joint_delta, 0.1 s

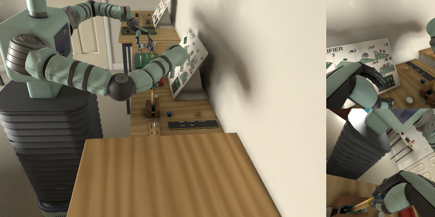R joints 74 30 -54 71 -114 121 50, 467 -47 147, 0 0 -100, -81 59 0, 4, tips 14 31 104, 20 47 105, 4 48 105. L joints 22 86 -12 131 93 -50 80, 426 219 242, 0 -64 -77, -100 0 0, 31, tips 13 -17 104, 20 -61 106, 5 -61 105. Torso joints 267. Base. Camera 429 -927 673, 8 80 -59, 100 -7 3

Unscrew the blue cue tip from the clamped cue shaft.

R615460331404523606163496t500515494i499494498m500494498 L497502502501501502499501t500500500i500500500m500500500 B500500500
